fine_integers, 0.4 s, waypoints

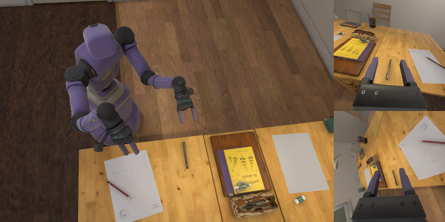R 523 -292 289, 74 -20 -64, -66 -36 -66, 44. L 605 -7 191, 76 -62 -17, -63 -78 0, 50. Camera 729 -442 1140, -21 39 -90, 80 60 7
52271,-29232,28914,-20730,15569,-11252,4400,60463,-678,19057,20021,-7117,16786,5000

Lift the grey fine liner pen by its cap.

52585,-29196,19355,-20841,15601,-11240,4400,60603,-655,9336,20126,-7136,16676,5000
